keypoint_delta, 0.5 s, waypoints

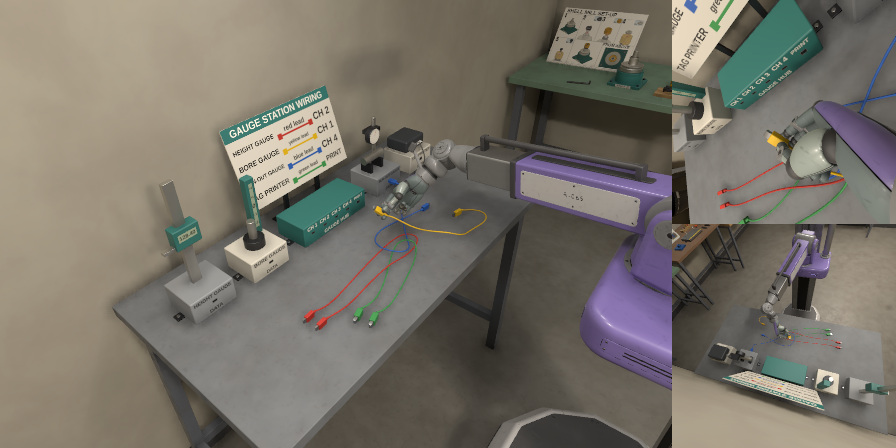R 93 754 1099, -63 28 -72, -36 72 59, 2, tips 18 54 115, 20 74 123, 3 67 126, -8 25 74, -19 28 73. Base. Camera 1720, -4 58 81, 100 6 0

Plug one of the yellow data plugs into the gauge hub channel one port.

R418537455457479537473481522t499519486i500486498m501491497r500500502l503500499 B500500500
